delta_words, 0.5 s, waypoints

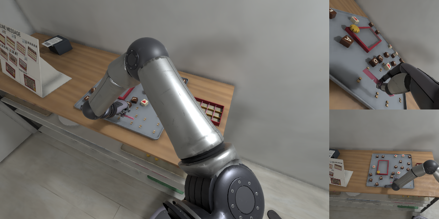R -189 568 421, 4 100 7, 50 -9 86, 0, tips 12 34 104, 14 45 106, 5 37 56, -8 35 49. Base. Head -46 52. Camera 1426, 0 78 62, 100 0 0

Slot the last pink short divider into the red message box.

R right 42 up 17 away 11 cw 11t501507498i501492498m500500500r500500500 B500500500
